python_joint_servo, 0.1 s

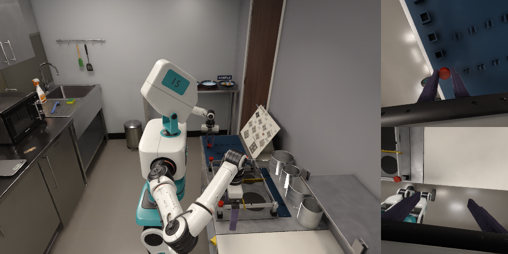R joints 112 74 -79 120 -67 113 -128, 330 -330 310, 0 0 -100, 0 -100 0, 128. L joints 78 100 -95 102 -91 73 85, 305 560 59, 0 0 -100, 99 -12 0, 31. Torso joints 400. Base. Camera 188 -986 1046, -2 88 -47, 100 2 -1
right.servo_j([1.951, 1.286, -1.383, 2.098, -1.175, 1.980, -2.235])
right.gripper.move(0.128)
left.servo_j([1.357, 1.744, -1.654, 1.776, -1.594, 1.274, 1.480])
left.gripper.move(0.031)
torso.move(0.400)
base.move(0.000, 0.000, 0.000)

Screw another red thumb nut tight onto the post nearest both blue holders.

left.servo_j([1.390, 1.774, -1.554, 1.802, -1.572, 1.404, 1.528])
left.gripper.move(0.000)
